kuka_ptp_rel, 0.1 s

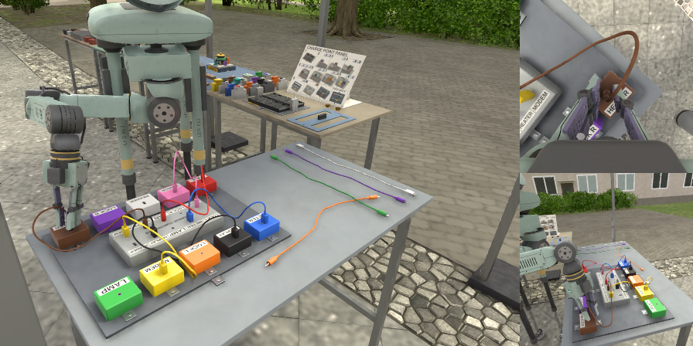R joints 99 94 -78 118 -93 88 -131, 608 -309 76, 25 -14 -96, -50 -87 0, 22. Torso joints 617. Base. Camera 1501 -171 628, -82 34 -46, 37 93 3

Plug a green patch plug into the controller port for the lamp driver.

PTP_REL {A1 0.22, A2 0.56, A3 0.96, A4 0.03, A5 0.96, A6 0.55, A7 -0.07}
